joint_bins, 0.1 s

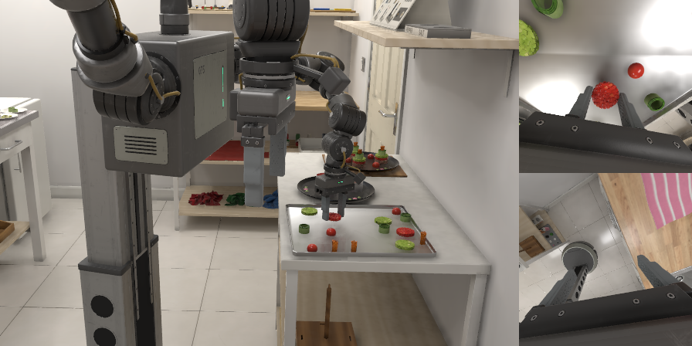R joints -9 131 13 111 -75 38 124, 387 -508 1302, 0 0 -100, 0 -100 0, 110. L joints 81 55 -114 119 -64 -20 106, 381 356 920, 0 0 -100, -70 -71 0, 46. Torso joints 872. Base. Camera 541 -1146 1521, -24 92 -30, 97 25 2

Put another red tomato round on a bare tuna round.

128 128 128 128 128 128 128 255 130 137 128 123 129 133 114 102 128 128 128 128
